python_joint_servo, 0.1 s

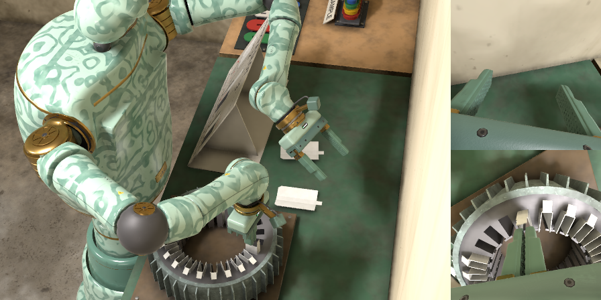R joints 107 31 -114 108 -110 82 -121, 438 -126 135, 0 1 -100, -13 -99 -1, 2. L joints 107 31 -112 115 51 -72 111, 570 66 236, 80 -22 -56, -29 -96 -4, 82. Torso joints 344. Base. Camera 824 -1024 1448, -30 63 -72, 93 37 -6
right.servo_j([1.863, 0.545, -1.994, 1.893, -1.927, 1.425, -2.118])
right.gripper.move(0.002)
left.servo_j([1.867, 0.537, -1.953, 2.014, 0.886, -1.259, 1.937])
left.gripper.move(0.082)
torso.move(0.344)
base.move(0.000, 0.000, 0.000)

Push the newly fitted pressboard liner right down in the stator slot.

right.servo_j([1.841, 0.540, -2.002, 1.886, -1.943, 1.407, -2.106])
right.gripper.move(0.006)
left.servo_j([1.856, 0.540, -1.960, 2.028, 0.939, -1.282, 1.953])
